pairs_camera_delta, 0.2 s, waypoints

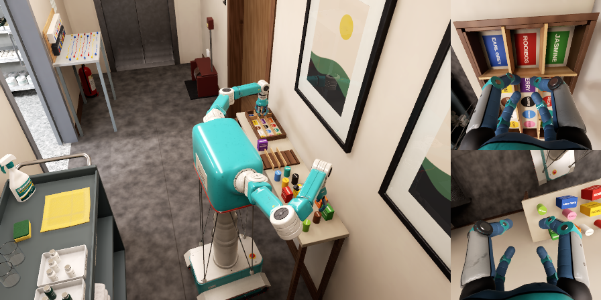R 386 240 1488, 1 77 64, 72 -45 53, 59, tips 0 -36 123, 36 0 123, 0 36 123, -36 0 123. L 256 -261 2400, 0 79 62, 55 -52 65, 25, tips 0 18 123, 21 0 124, 0 -21 124, -23 0 124. Base. Camera 2276, -1 -76 -65

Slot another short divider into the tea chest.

R: position x=+0 y=+0 z=+0 grip=+1 thumb thumb_x=+0 thumb_y=+1 thumb_z=+0 index index_x=+0 index_y=+0 index_z=+0 middle middle_x=+0 middle_y=+0 middle_z=+0 ring ring_x=+0 ring_y=+0 ring_z=+0 | L: position x=+1 y=+11 z=-51 rotation rx=+0.4 ry=+7.9 rz=+6.1 grip=-3 thumb thumb_x=+0 thumb_y=+0 thumb_z=+0 index index_x=-3 index_y=+0 index_z=-1 middle middle_x=+0 middle_y=+2 middle_z=-1 ring ring_x=+5 ring_y=+0 ring_z=-1 | base forward=+0 left=+0 turn_left=+0.0
